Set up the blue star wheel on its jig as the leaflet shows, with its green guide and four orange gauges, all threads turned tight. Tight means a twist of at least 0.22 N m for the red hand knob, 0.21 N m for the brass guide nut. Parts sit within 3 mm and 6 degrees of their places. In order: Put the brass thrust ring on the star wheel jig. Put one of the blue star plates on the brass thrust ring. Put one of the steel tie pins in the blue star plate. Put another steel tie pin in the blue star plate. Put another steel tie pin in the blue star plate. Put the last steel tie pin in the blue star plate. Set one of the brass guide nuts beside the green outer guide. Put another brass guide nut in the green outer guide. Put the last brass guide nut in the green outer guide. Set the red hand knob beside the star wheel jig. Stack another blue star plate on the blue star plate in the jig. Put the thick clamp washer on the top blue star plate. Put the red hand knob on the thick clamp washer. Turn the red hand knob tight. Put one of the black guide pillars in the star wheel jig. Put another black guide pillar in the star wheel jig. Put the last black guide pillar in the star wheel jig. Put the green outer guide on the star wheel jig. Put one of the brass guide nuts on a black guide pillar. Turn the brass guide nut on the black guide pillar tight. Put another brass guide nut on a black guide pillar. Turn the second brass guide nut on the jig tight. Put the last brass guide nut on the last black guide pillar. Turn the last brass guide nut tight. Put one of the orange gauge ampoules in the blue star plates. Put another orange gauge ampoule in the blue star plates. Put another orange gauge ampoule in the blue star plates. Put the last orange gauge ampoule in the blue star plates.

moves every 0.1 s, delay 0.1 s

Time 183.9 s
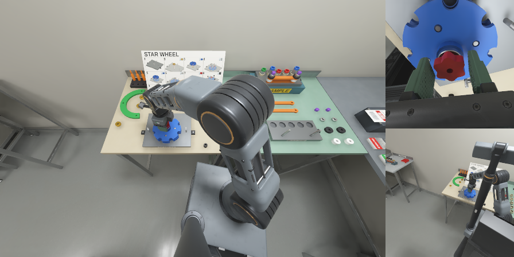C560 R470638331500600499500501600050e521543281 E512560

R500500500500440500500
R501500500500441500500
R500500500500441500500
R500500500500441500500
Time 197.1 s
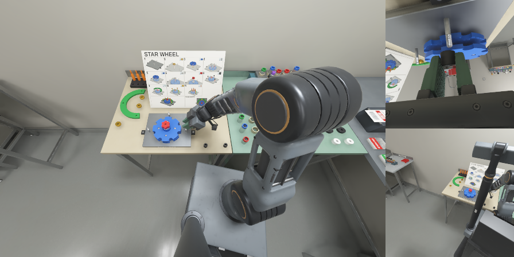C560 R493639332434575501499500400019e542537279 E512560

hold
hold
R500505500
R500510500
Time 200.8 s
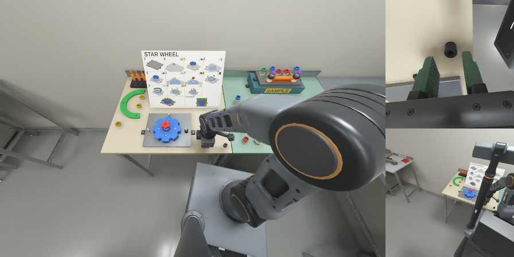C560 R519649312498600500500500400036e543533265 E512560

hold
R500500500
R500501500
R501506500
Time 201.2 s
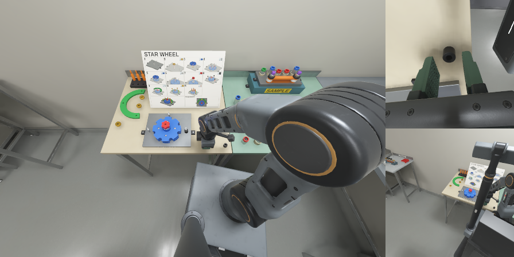C560 R520650312500600500500500400036e543533266 E512560

R501512500
R500515500
R500515500
R500509499
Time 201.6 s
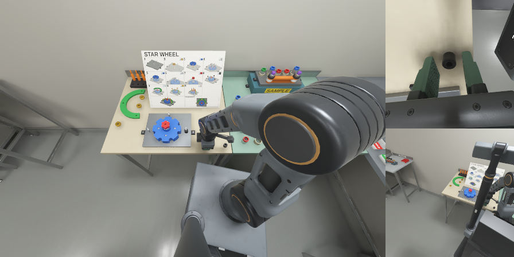C560 R520654312500600499500499400036e541534270 E512560

hold
R500500500
R500500501500500500464
hold
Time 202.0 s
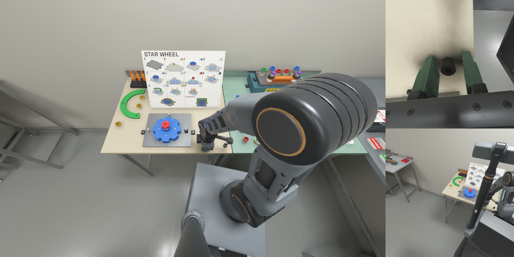C560 R520657311500600499500499400036e540535272 E512560

hold
hold
hold
hold
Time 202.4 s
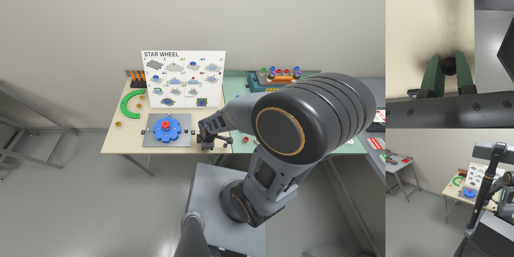C560 R520657312500600499500499400019e540535272 E512560

hold
hold
R499494500
R496488501
R486481503
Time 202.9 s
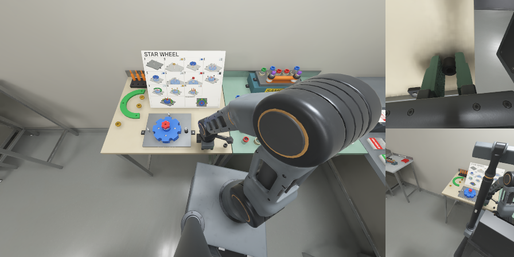C560 R519655312500600499500499400019e540534271 E512560

R474476507
R464474509
R458475511
R455477512
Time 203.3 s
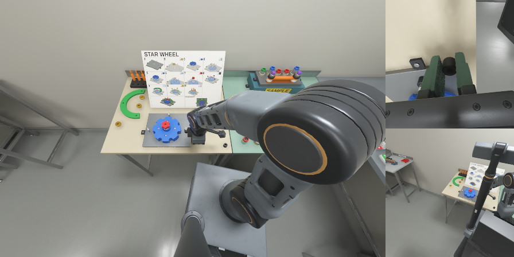C560 R507645315501600500500500400019e540533267 E512560

R453479513
R453481513
R452483513
R451485513
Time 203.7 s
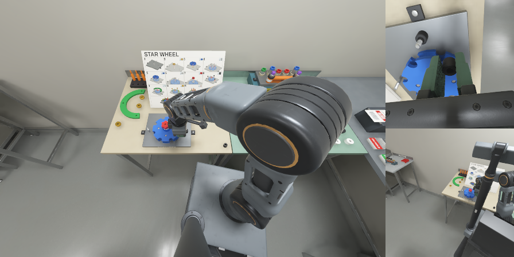C560 R487636320501600499500499400019e534535270 E512560

R451487513
R450490513
R450494513
R449500514
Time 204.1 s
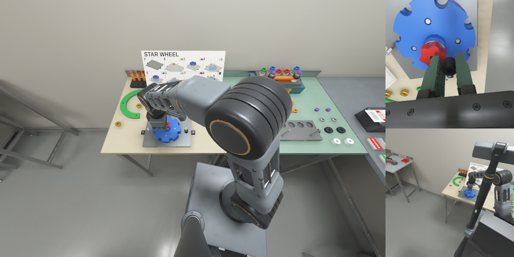C560 R464631326501600499500499400019e520542278 E512560

R451507513
R461518511
R472525508
R485524505
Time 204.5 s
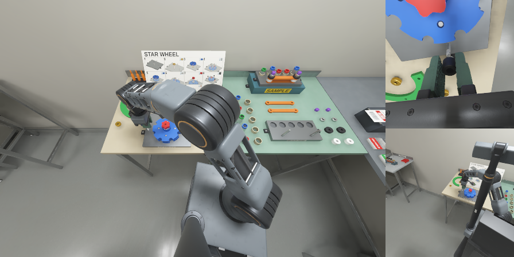C560 R448636330501600499500499400019e510550283 E512560

R494517502
R499508500
hold
hold
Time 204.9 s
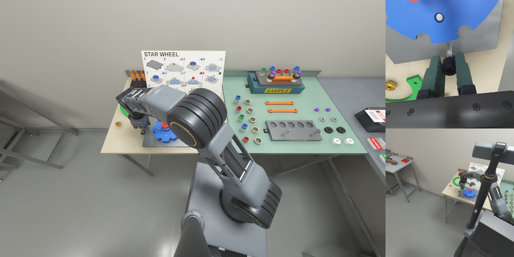C560 R445642331500600499500499400019e506555286 E512560

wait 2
R501505500
R501510501
R501514501
R500515500
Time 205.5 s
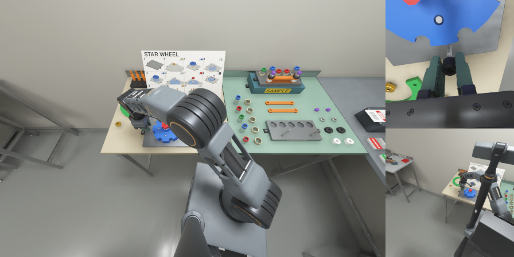C560 R445644331500600500500500400019e505556286 E512560

R500517500
R500517500
R501514500
R501511500
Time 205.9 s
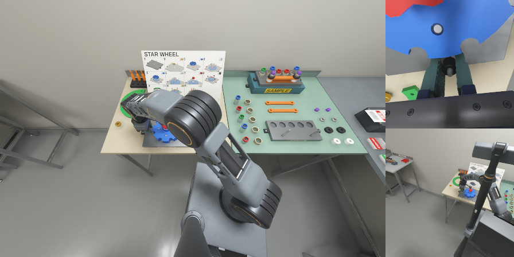C560 R445651331501600499500499400019e503559288 E512560

R500506500
hold
R500500500
hold
R500500500500500500510
hold
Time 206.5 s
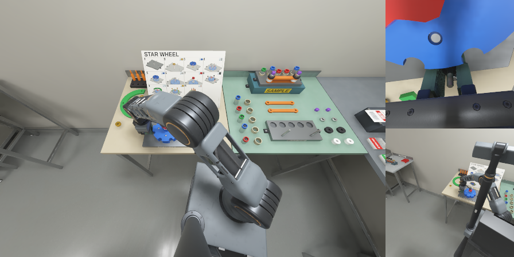C560 R445654331500600499500499400019e503559288 E512560

hold
hold
hold
hold
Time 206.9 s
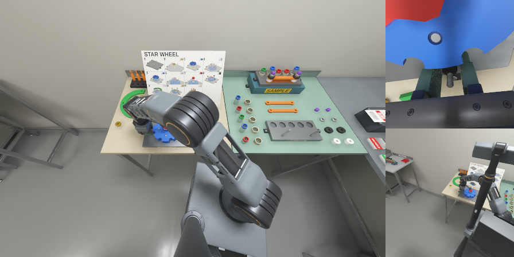C560 R445654331500600499500499400029e503559288 E512560

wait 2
R500494500
R500485500500500500507
R501471500
R505462499500499500500
R519461496499495500500
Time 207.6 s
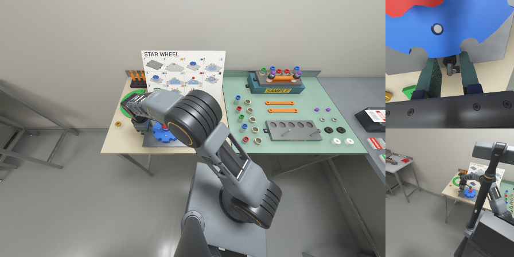C560 R445645331500600500500500400035e506555286 E512560

R535468493499492501500
R548478491498490502500
R552489490498489502500
R554496490498488502500
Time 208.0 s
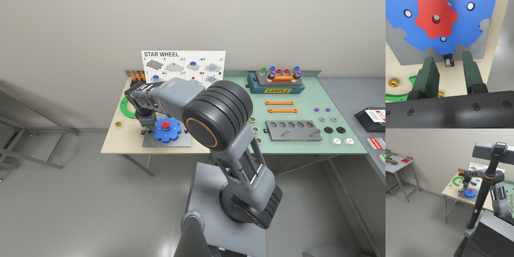C560 R458634329499600498510498401036e516546281 E512560

R554500489498488502500
R555503489498487502500
R554505490499488502500
R555507490499488502500
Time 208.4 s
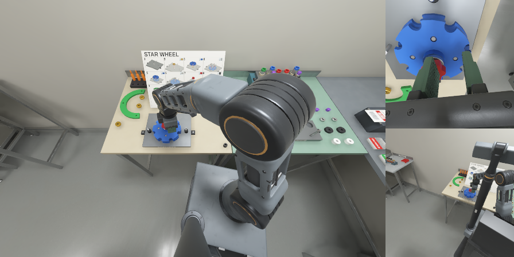C560 R484633324495600495530496405036e533536272 E512560

R555508489499488502500
R554510489499488502500
R553511490499488502500
R553511490499488502500
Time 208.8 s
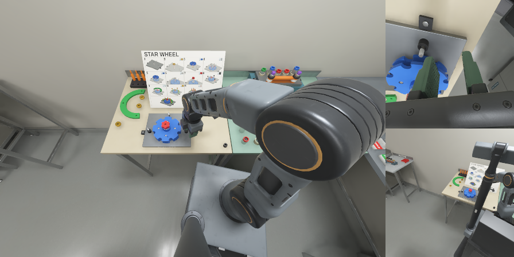C560 R504636320492599493545497411036e541533267 E512560

R553512490499488502500
R554514489499488502500
R552515490499488502500
R548516491499489502500
